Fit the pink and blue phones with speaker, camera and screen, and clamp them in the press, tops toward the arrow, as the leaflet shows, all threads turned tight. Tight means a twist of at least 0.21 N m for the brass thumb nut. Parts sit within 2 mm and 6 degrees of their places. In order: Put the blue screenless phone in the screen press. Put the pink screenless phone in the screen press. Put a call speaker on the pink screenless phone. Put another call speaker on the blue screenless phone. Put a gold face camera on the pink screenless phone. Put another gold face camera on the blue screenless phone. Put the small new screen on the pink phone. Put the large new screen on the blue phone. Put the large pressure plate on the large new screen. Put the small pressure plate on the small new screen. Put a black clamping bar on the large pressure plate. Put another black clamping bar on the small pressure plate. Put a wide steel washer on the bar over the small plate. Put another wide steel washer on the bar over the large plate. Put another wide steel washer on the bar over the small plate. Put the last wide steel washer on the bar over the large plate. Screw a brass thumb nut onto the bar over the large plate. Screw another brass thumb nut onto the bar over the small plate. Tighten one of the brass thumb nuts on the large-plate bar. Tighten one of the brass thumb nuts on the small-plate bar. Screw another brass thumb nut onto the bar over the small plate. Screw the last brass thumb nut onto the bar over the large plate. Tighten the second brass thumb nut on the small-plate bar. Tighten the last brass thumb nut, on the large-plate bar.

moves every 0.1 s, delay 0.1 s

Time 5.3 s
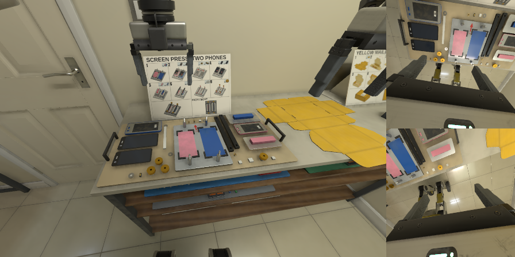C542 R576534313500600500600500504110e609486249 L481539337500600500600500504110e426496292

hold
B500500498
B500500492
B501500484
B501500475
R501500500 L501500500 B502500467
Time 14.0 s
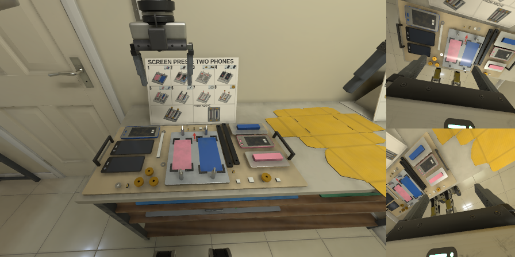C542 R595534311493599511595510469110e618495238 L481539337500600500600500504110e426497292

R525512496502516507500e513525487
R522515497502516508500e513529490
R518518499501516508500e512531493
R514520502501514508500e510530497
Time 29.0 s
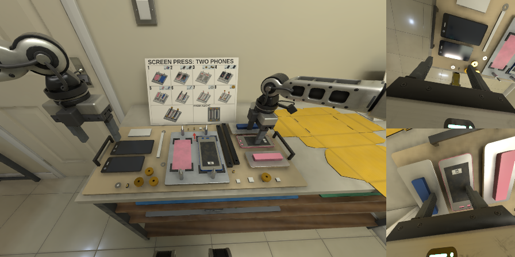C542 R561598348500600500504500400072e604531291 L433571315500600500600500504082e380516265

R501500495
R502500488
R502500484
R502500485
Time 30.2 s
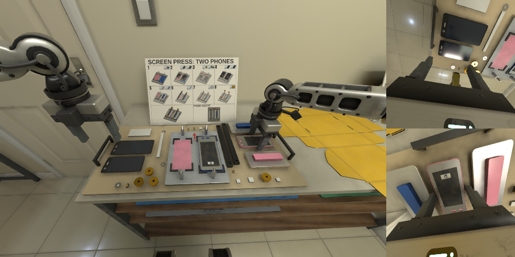C542 R562600342500600500505500400069e608531287 L433571315500600500600500504082e380516265

hold
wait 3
R500489500
R499476500e500488499
R495462499500501500500e499482499
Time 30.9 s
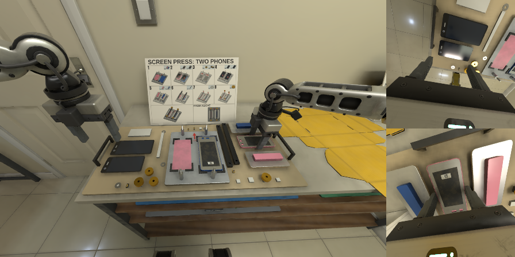C542 R562599341500600500504500400066e608531287 L433571315500600500600500504082e380516265

R486457497500505500500
R469466494500518500500
R453482491500531500500
R443494489500536500500
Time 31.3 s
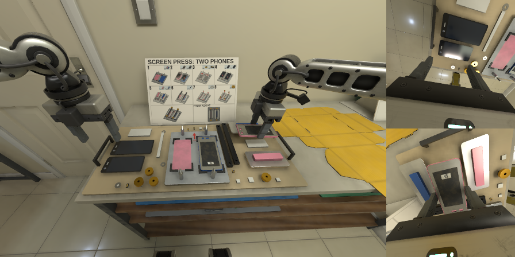C542 R556583340500600500492500400066e605524288 L433571315500600500600500504082e380516265

R441498488500537500500e467490523
R440500487500537500500e464490522
R441500487500537501500e461492521
R441500487500537501500e459494519
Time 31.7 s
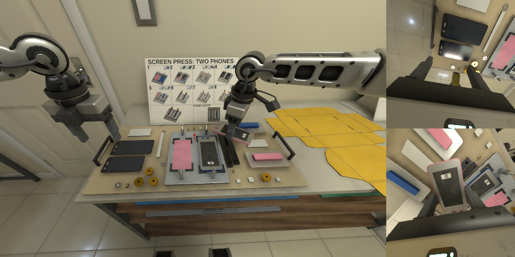C542 R531582335501600501443501418066e592520297 L433571315500600500600500504082e380516265

R441499488500537501500e455493517
R440499488500536500500
R442501488500536500500
R450510490500532501500
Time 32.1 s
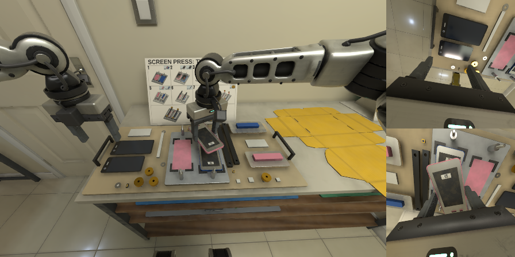C542 R506582329500600500409500459066e572517305 L433571315500600500600500504082e380516265

R461520492500526501500
R478527495500515500500
R491528498
R498523500
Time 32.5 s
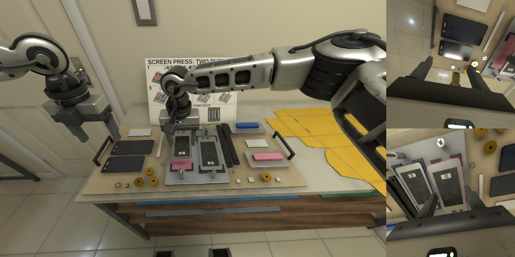C542 R489589326501600500400501495066e557520307 L433571315500600500600500504082e381516265

R500516500
R500508500
hold
hold
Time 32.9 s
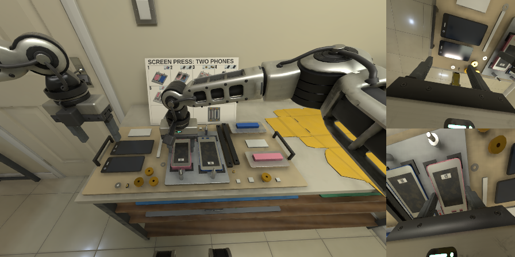C542 R488597326500600500400500496066e556524308 L433571315500600500600500504082e380516265

hold
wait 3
R500501502503500507500
R500502503505501512500
R501501500504501509500
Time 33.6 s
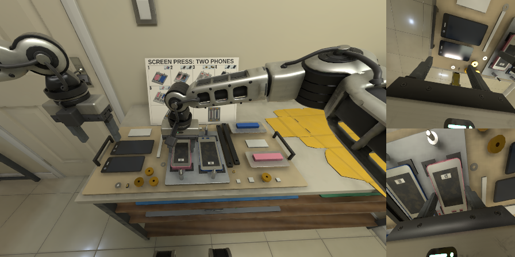C542 R488597326494600503400494496066e558524308 L433571315500600500600500504082e381516265

R500500497501500503500
R500501497497499500500
R501503499495499500500
R503503500496500500500
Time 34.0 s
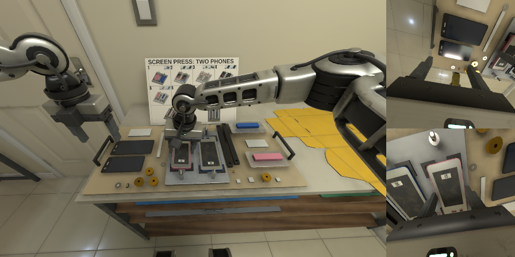C542 R488598326489599502401489496066e563525308 L433571315500600500600500504082e381516265

R504501501498500499500
R502502502500500493500
R502505502501500488500
R502504501501500491500
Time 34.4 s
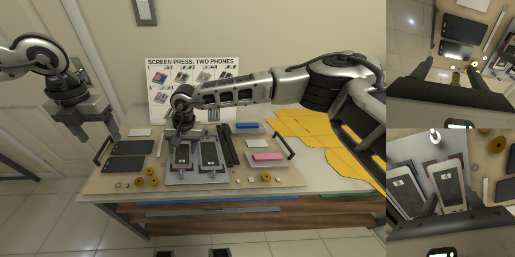C542 R489599326495600500400495496066e561526308 L433571315500600500600500504082e380516265

R502502501
R502501501500500499500
hold
hold
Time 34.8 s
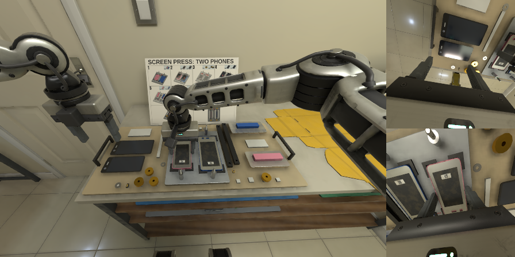C542 R489599326500600500400500495066e556525308 L433571315500600500600500504082e381516265

R500500500500500500500
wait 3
R500500500500500500510
R500500500500500500509
hold
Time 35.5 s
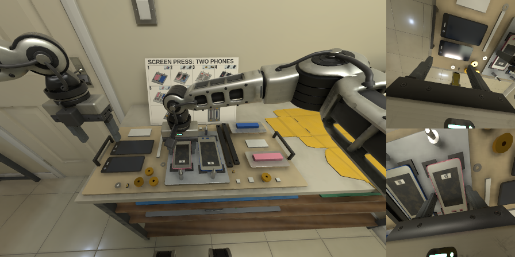C542 R489599326500600500400500495076e556525308 L433571315500600500600500504082e380516265

R500500500
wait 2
R501489500 L503502496500490500460
R503477501500499500460 L507505491500479500460
R510464503500494500460 L511509485500467500460
